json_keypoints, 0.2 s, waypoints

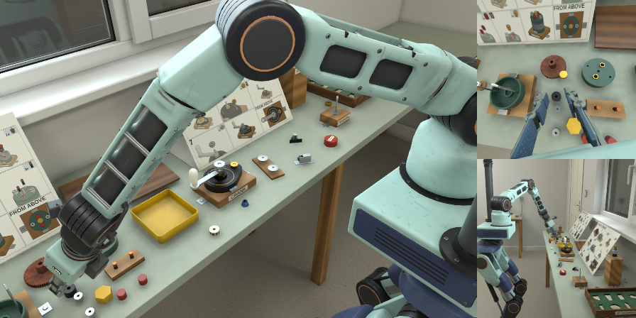R 445 567 790, 50 19 -85, 38 -93 2, 40. Camera -155 601 1418, 64 -50 -58, -64 -77 -3
{"arm": {"points": [385.1, 544.7, 891.9, 433.4, 595.1, 789.7, 456.1, 539.4, 790.7]}}

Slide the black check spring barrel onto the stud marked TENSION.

{"arm": {"points": [386.7, 545.9, 887.7, 435.0, 596.3, 785.5, 457.7, 540.6, 786.5]}}
